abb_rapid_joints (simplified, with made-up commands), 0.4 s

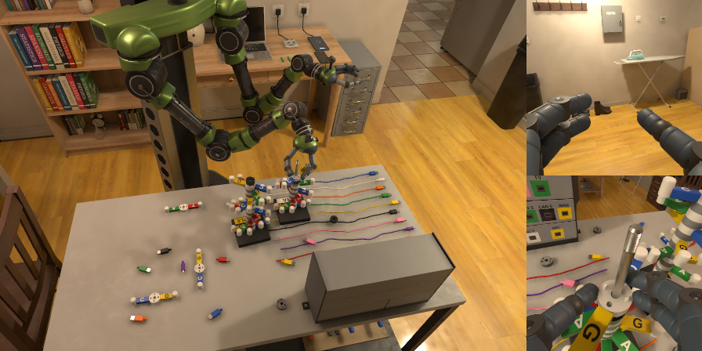R joints -35 33 96 -47 -89 142, 637 -68 967, 29 -82 -50, -87 -44 22, 27, tips 0 -23 145, 12 19 146, -12 23 147. L joints 28 9 141 34 -71 68, 571 437 1099, 81 58 -2, 57 -81 -14, 43, tips 0 31 145, 12 -30 146, -12 -30 146. Torso joints 460. Base. Camera 1066 -825 1837, -42 56 -72, 78 62 2
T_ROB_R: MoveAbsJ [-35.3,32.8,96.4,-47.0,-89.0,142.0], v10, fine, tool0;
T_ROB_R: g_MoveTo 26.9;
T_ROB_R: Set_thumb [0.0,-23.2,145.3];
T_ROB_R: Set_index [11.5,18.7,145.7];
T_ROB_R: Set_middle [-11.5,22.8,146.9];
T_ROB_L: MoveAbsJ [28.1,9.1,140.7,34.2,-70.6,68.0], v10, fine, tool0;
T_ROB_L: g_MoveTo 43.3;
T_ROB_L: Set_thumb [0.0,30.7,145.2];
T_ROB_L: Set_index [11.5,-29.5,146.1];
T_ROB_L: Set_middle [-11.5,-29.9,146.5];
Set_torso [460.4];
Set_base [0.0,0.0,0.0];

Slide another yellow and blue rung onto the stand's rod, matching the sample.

T_ROB_R: MoveAbsJ [-35.2,31.6,95.6,-46.9,-87.6,143.4], v40, fine, tool0;
T_ROB_R: g_MoveTo 11.6;
T_ROB_R: Set_thumb [0.0,-21.2,145.1];
T_ROB_R: Set_index [11.5,18.3,145.7];
T_ROB_R: Set_middle [-11.5,17.8,145.9];
T_ROB_L: g_MoveTo 43.7;
T_ROB_L: Set_thumb [0.0,31.0,145.3];
T_ROB_L: Set_index [11.5,-29.1,146.0];
T_ROB_L: Set_middle [-11.5,-29.1,146.4];
Set_base [0.1,0.1,0.0];
